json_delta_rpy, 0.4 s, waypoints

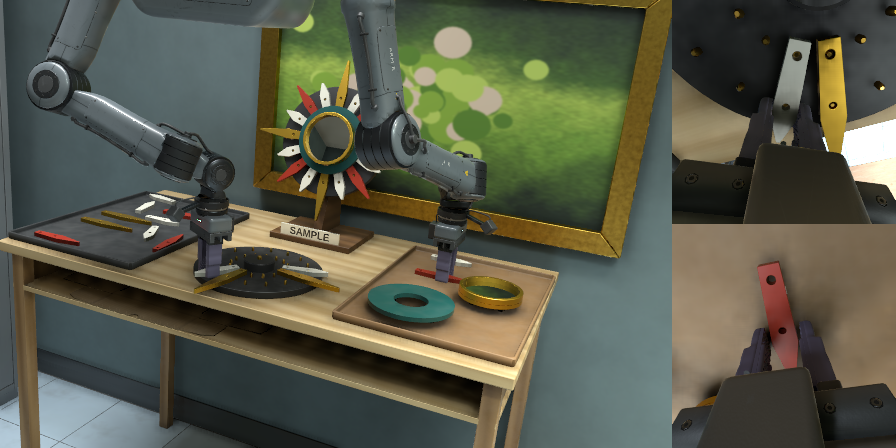R 344 -389 820, 0 0 -100, 100 0 0, 31. L 27 27 830, 0 0 -100, -50 -87 0, 23. Base. Camera -1137 -743 1358, 88 38 -28, 41 -91 9

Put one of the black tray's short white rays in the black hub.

{"right": {"position": {"x": 0.5, "y": -0.7, "z": -0.6}, "rotation": {"roll": 0.0, "pitch": -0.2, "yaw": -0.1}, "grip": 0.15}, "left": {"position": {"x": 0.5, "y": -0.3, "z": -0.3}, "rotation": {"roll": 0.0, "pitch": -0.1, "yaw": -0.4}, "grip": 0.41}}
